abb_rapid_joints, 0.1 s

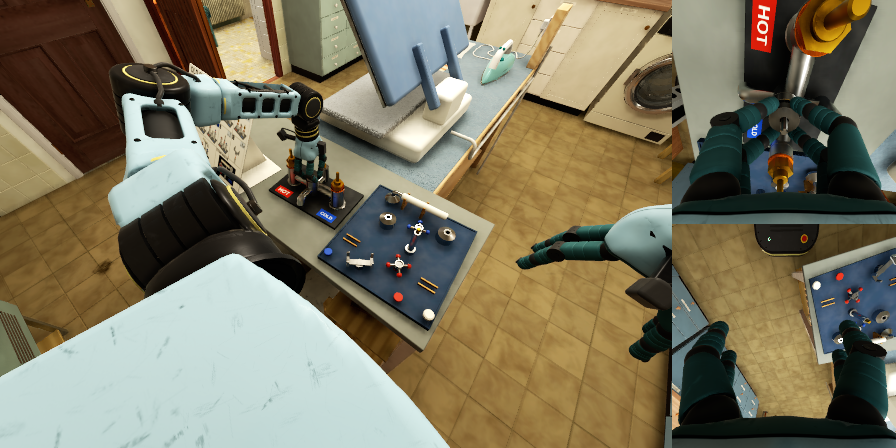R joints 107 22 -87 99 107 -96 -11, 411 -18 332, 0 0 -100, 0 100 0, 112, tips 19 -66 131, 19 66 131, -19 66 131, -19 -66 131. L joints 12 92 -34 85 94 -69 -158, 377 570 99, 0 -1 -100, 88 48 0, 10, tips 19 13 131, 19 -13 131, -19 -12 130, -19 12 131. Torso joints 762. Base. Head 54 53. Camera 98 63 633, 35 48 -81, 81 -59 0
T_ROB_R: MoveAbsJ [107.4,21.6,-87.2,98.9,107.5,-96.4,-11.3], vmax, fine, tool0;
T_ROB_R: g_MoveTo 111.7;
T_ROB_R: Set_thumb [18.6,-65.8,131.2];
T_ROB_R: Set_index [18.6,65.7,131.2];
T_ROB_R: Set_middle [-18.6,65.7,131.2];
T_ROB_R: Set_ring [-18.6,-65.7,131.2];
T_ROB_L: MoveAbsJ [12.1,92.0,-33.6,85.3,94.2,-68.6,-157.6], vmax, fine, tool0;
T_ROB_L: g_MoveTo 10.1;
T_ROB_L: Set_thumb [19.1,13.5,130.5];
T_ROB_L: Set_index [18.6,-12.8,131.0];
T_ROB_L: Set_middle [-18.6,-12.4,130.5];
T_ROB_L: Set_ring [-18.6,12.2,131.0];
Set_torso [762.2];
Set_base [0.0,0.0,0.0];
Set_head [54.0,53.5];

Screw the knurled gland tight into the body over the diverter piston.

T_ROB_L: MoveAbsJ [12.1,92.2,-33.6,85.4,94.4,-68.7,-157.7], vmax, fine, tool0;
T_ROB_L: g_MoveTo 16.9;
T_ROB_L: Set_thumb [19.1,17.5,130.0];
T_ROB_L: Set_index [18.6,-16.8,130.4];
T_ROB_L: Set_middle [-18.6,-16.4,129.9];
T_ROB_L: Set_ring [-18.6,16.2,130.4];
